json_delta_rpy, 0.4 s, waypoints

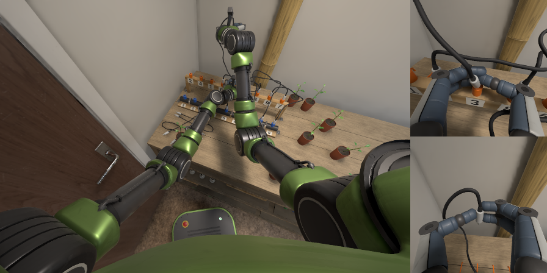R 857 -238 1251, 88 -43 -21, -42 -90 11, 5, tips 0 -11 128, 12 11 130, -12 12 130. L 769 -266 1021, 89 -38 -26, -39 -92 0, 0, tips 0 6 126, 12 3 127, -12 -11 131. Base. Camera 104 -11 1607, 50 -7 -86, -13 -99 0

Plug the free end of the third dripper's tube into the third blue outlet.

{"right": {"position": {"x": -2.0, "y": 0.3, "z": 2.0}, "rotation": {"roll": -0.1, "pitch": 0.3, "yaw": 0.0}, "grip": 0.00, "thumb": {"thumb_x": 0.0, "thumb_y": 9.7, "thumb_z": -5.9}, "index": {"index_x": 0.0, "index_y": -7.8, "index_z": -4.1}, "middle": {"middle_x": 0.0, "middle_y": -8.9, "middle_z": -4.3}}, "left": {"position": {"x": -5.7, "y": 2.8, "z": 6.0}, "rotation": {"roll": -0.5, "pitch": -0.2, "yaw": 0.0}, "grip": 0.01, "thumb": {"thumb_x": 0.0, "thumb_y": -12.9, "thumb_z": -8.5}, "index": {"index_x": 0.0, "index_y": 9.3, "index_z": -5.9}, "middle": {"middle_x": 0.0, "middle_y": 15.2, "middle_z": -9.6}}, "base": {"forward": 0.3, "left": 0.3, "turn_left": 0.0}}
